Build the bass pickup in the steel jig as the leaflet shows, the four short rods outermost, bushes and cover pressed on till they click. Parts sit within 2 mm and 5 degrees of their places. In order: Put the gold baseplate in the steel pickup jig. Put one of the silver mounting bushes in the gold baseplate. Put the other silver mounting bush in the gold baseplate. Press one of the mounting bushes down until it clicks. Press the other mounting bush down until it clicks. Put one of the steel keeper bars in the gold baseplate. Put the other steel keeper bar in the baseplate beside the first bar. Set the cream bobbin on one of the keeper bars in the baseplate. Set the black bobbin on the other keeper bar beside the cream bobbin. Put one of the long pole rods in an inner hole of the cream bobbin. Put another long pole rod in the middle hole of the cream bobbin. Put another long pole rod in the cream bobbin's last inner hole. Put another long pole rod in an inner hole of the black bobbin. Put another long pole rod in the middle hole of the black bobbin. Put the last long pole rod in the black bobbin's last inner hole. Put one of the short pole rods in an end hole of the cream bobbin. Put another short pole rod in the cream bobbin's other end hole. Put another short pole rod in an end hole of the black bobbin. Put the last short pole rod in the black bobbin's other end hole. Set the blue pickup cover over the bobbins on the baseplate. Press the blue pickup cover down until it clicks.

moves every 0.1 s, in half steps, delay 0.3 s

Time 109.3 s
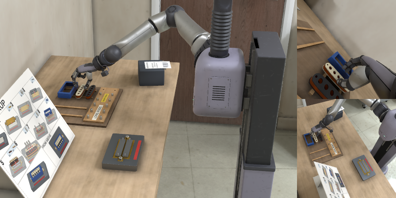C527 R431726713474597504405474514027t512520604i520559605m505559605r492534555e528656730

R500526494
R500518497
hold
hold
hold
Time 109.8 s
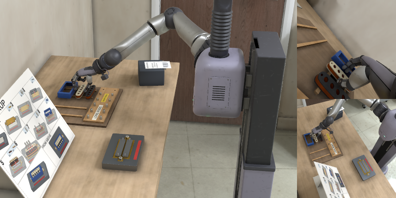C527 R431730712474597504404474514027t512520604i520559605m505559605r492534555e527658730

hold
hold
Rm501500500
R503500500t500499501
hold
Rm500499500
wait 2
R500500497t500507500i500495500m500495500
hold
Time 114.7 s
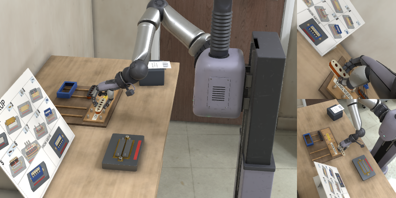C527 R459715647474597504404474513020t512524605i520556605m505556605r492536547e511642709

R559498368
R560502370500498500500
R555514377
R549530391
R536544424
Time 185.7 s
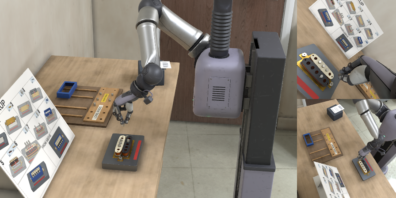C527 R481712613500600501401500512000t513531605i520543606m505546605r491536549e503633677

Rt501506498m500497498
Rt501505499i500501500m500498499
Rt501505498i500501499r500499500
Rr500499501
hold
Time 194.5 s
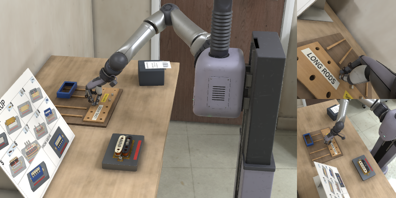C527 R448730684500600500401500513000t513532605i520543606m505548605r491534554e523653725

R501488499
R500470497
R503442492
R508414479e523468501
R521406454e517462492
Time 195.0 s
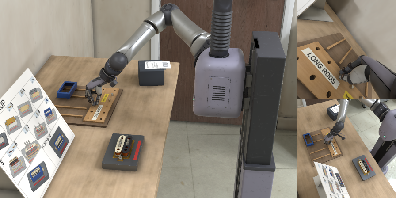C527 R448730684500600500401500513000t512532605i520542606m505547606r491535551e523653726

R533416424e504458480
R546440396e485456465
R553466379e467458452
R556486371e453460440
R554496370t501510497m500495498e447464429
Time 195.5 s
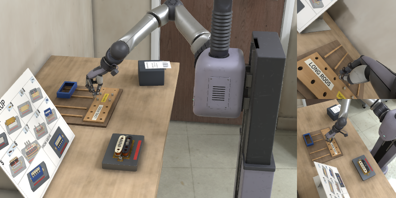C527 R450716678500600500401500513000t512532605i520542606m505547606r491535551e526646725

R556498368r500500499
R557500370i500500499
R559500368t501510497r500500498
R559500368500498500500
R557500367
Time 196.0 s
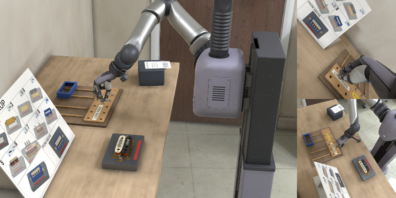C527 R461711653500600500401500513000t512533605i520542606m505547606r491535551e517638712

R556500368
R556500368
R557500370e472500377
R556508374
R552522382
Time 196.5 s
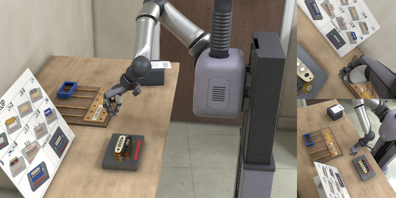C527 R472711626500600500401500513000t512533605i520542606m505547606r491535549e507632690

R541538406
R527548440
R513544472
hold
R501512499
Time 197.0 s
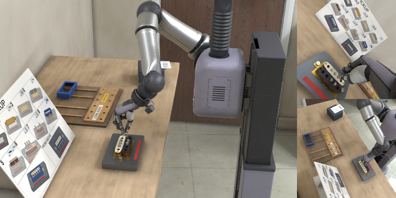C527 R482714601500600500401500513000t512533605i520542606m505547606r491535549e502634665

hold
hold
hold
hold
hold
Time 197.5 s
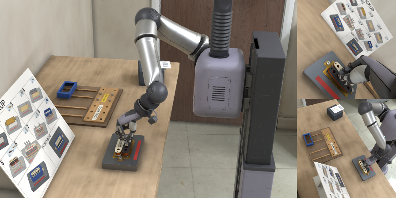C527 R484720598500600500401500513000t512533605i520542606m505547606r491535549e501637660

R500500503
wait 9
R501500499501500504500
R503502497504500510500
R506502497505500514500
R506502497506500516500
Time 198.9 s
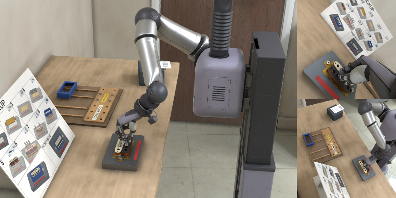C527 R484720598500600500401500512000t512533605i520543606m505548606r491535549e501637660

R504504499
hold
R500506500
R500506500t502510497i499499499m500494497
R501508499
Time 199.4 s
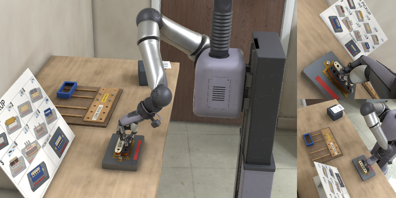C527 R484721598492600503401491512000t512533605i520543606m505548606r491535549e502636656

R501508499
R501510499
R500512500
hold
hold
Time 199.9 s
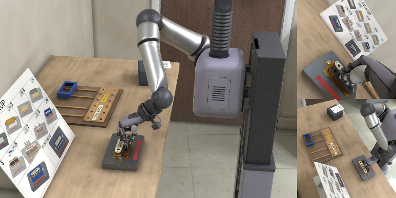C527 R484722598491600503401491512000t513533605i520542606m506547606r491535549e502637655

hold
hold
Rt501505499m500497499
Rt500499500m500499500
R501496499t500499500i500502501m500502500
R500492500t500498500i500504501m500503500
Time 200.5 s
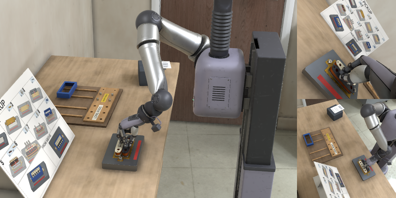C527 R484724598491600503401491512000t513533605i520542605m506547606r491535549e501637654

R501474501t500497499i500506501m500504499
R498456507t500493499i500513500m500507499r500500502
R487446533t500495499i501516500r500499504
R471446564i501509499m500502500r500499505
R457460598500500497500i501503499m500498500r500499504
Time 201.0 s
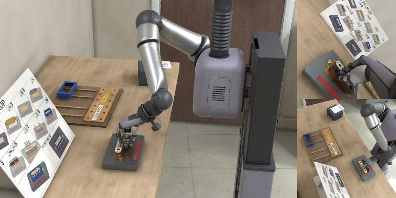C527 R484723598491600503401491512004t512530605i519543606m506551606r491535549e502637655

R449478619499500496500t500501500i500498500r500500503
R447492632i500498500
R450498635499500496500
R454500639
R456500639499502496500e546516640
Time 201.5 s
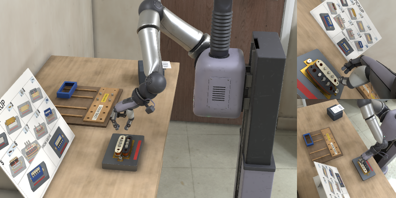C527 R478714611492600503401492512016t512525604i520554605m506554605r491534554e504631671

R462500640499502496500e556522636
R466500641499500496500e566528632
R470498643499500496500e576532623
R475500642499500496500e584538616
R479500643
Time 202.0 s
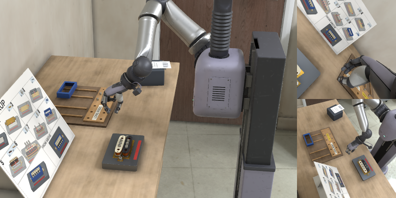C527 R469713640495600502401495513014t512526605i520553606m506553605r491534555e512633700

R482500644500500497500
R486500642500500497500
R489506640499500496500
R494534619e571568557
R497564595
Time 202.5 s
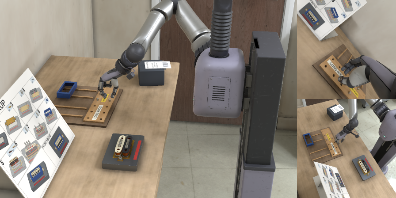C527 R463713670498600500401498513014t512526605i520553606m506553605r491534555e529640723

R500578559
R500572530501500499500
R501548510
R500524500
hold
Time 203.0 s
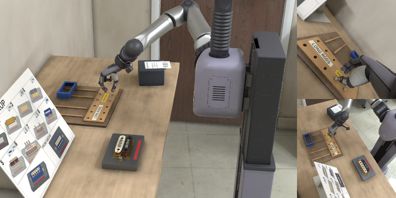C527 R462721693500600499401500513014t512526605i520553606m506553605r491534555e542653734

hold
hold
hold
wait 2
R500498497
hold
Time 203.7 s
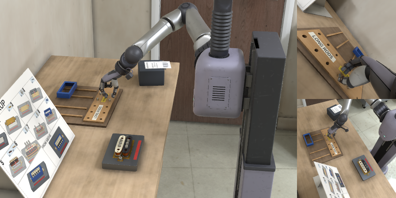C527 R462728695500600500401500513014t512526605i520553606m506553605r491534555e541654734

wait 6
R500514497
R501526499
R501526499
R500516500
hold
hold
hold
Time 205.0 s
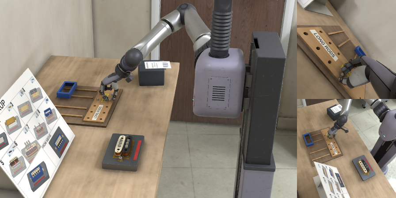C527 R462731694500600500401500513014t512526605i520553606m506553605r491534555e540655734

Rt500504500i500495500m500496500
Rt500505500m500495500
Ri500494500
Rt500505500i500494500m500495500
Rt500505500i500494500m500495500
Rt500501500i500496500m500495500
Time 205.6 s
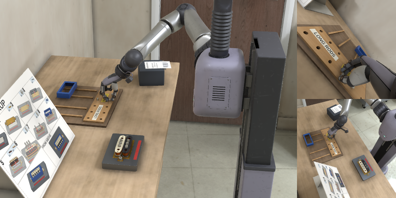C527 R462731695500600500401500513007t512529605i520549606m506549605r491534555e539655734

Rt501504498i499497498m499499499
Rt501509497i498496498m499498498r500500498
Ri499497498
Ri499496499m500497499r500500498
Rr500500498
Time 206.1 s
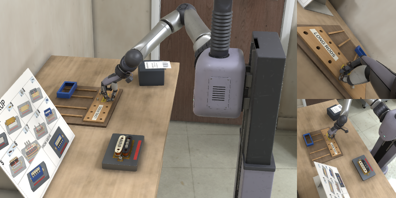C527 R462731695500600500401500513003t512530605i520545606m505546605r491534555e539655734

hold
Rr500500498
hold
Rr500500498
R500488497
R500468497
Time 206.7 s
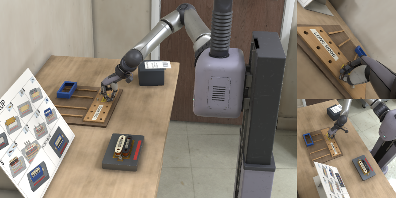C527 R462731695500600500401500513001t512532605i520545606m505546605r491534551e539655734

R501440489r500501499
R504412475e519474497
R505406446e501460486
R510418413
R513444383
R515470365
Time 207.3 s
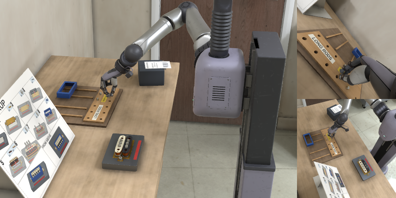C527 R462724693500600500401500513001t512532605i520545606m505546606r491535549e542652734

R520488358
R523496355
R527500357e414458405
R531500356e417466397
R534500356
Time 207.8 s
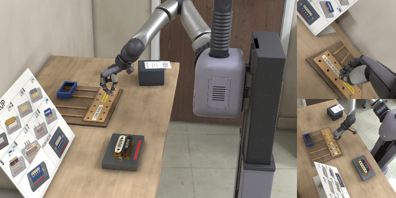C527 R464712672500600500401500513001t512532605i520545606m505546606r491535549e531640724

R538500357
R539500359
R542500359
R542506365500498500500
R543520372
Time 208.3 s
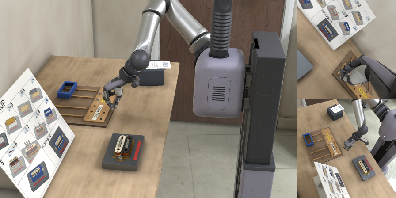C527 R470712643500600500401500513001t512532605i520545606m505546606r491535549e514632703

R535536398
R523550436
R511546471
R505530490
R501514499t500507498i499495498m500496498
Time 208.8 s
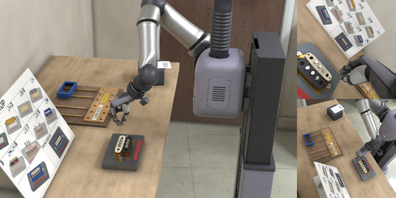C527 R478715616500600501401500512001t512532605i520545606m505546606r491535549e505630677

hold
hold
hold
hold
hold
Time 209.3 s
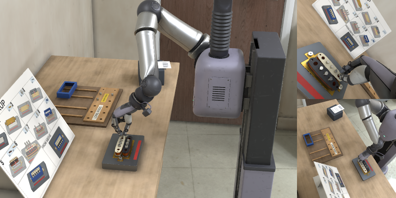C527 R479721612500600500401500512001t512532605i520544606m505546605r491535549e502633671

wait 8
R501500501500500503500
R501502501498500504500
R501504501
R503504500500500503500
R501506499
R501506499
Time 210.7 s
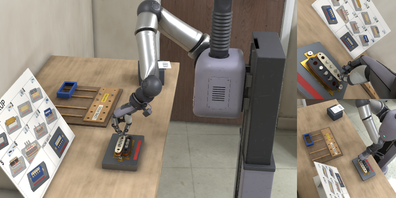C527 R479722612499600500401499512001t512532605i520544606m505546605r491535549e502633671

R501506499
R501506499
R501508499
R500508500
R500506500
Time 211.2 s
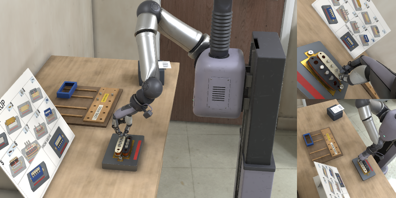C527 R479723612498600500401498512001t512532605i520544606m505546605r491535549e502634670

hold
hold
hold
Rt500504499i499498499m500498499
R501498499t500499500i500499500m500499500
R501496499t500498500i500502500m500502500
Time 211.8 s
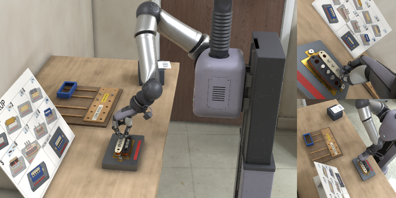C527 R479724612498600500401498512001t512532605i520544606m505546605r491535549e502634670

R501492499t500497500i500503500m500503500
R500474500t500497500i500504500m500505500
R498456507t500495500i501508500m500506500r500500502
R488444535t501497500i500506500m500504500r500499504e521476559
R477446567r500499504
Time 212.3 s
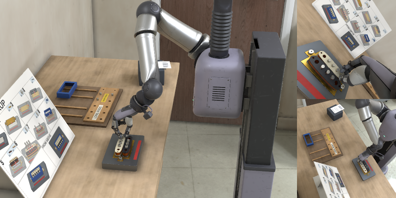C527 R479723612498600500401498512006t512529605i521546606m505548605r491535549e502634670

R463462602r500499504
R457480623i499500500
R454492634
R452498635500500497500
R451500636r500500501e555526623
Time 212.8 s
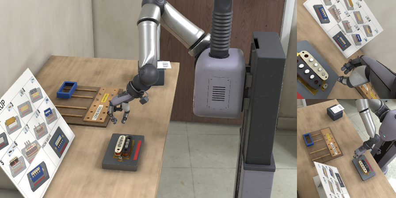C527 R475714624498600500401498512014t513526605i521553606m505553605r491534554e506630682

R451500636e561532615
R452500638e564536604
R452500638501502499500e565536592
R451498636e565538581
R451500636
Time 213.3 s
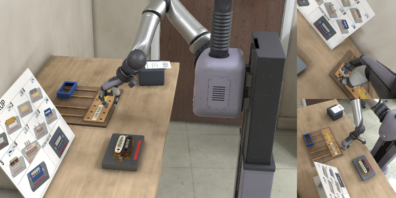C527 R465714652499600499401499512014t513526605i520552606m505553605r491534555e517633708

R451500636
R453508632
R459532618
R466560596
R479574563
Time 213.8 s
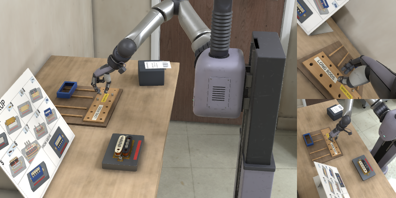C527 R456714680500600499401500513014t513526605i520552606m505553605r491534556e530641724

R489570532
R497546511
hold
R500506497
hold
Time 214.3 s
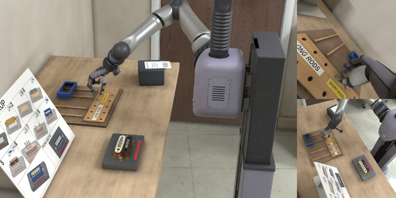C527 R450726696500600500401500513014t513526605i520552606m505553605r491534556e532648729

hold
hold
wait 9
R500512497
R501526499
R501526499
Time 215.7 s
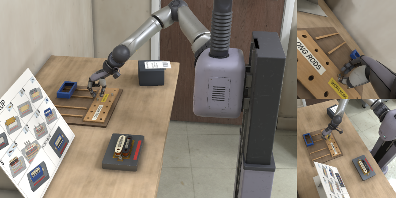C527 R450728696500600500401500513014t513526605i520552606m505553605r491534556e531649729

hold
hold
hold
Rt500506500i500495500m500495500
Ri500494500
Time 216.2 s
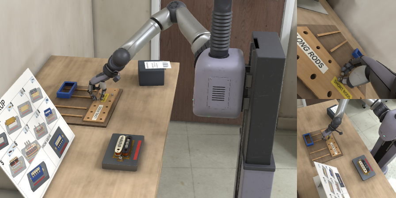C527 R450731697500600500401500513014t513526605i520552606m505553605r491534556e530651729

Rt500507500i500494500m500494500
R499500499t500507500i500493500m500494500
Rt500504499i500494499m500494499
Rt500505499i500497499m500498499
R500500497t501509497i499496498m499498498r500500499
Rt501510497i499499499m499498498r500500497
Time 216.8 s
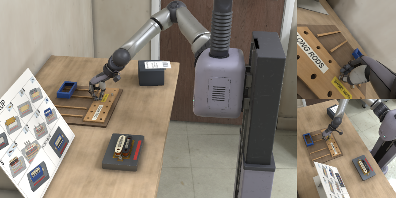C527 R450731696500600500401500513004t512531606i520547606m506547606r491534556e530651729

Ri499500499
Rt501507498i500502500
Ri500502500r500500498
R499488499t502507498i500501500
R499470499i500501499r500501498e511494503
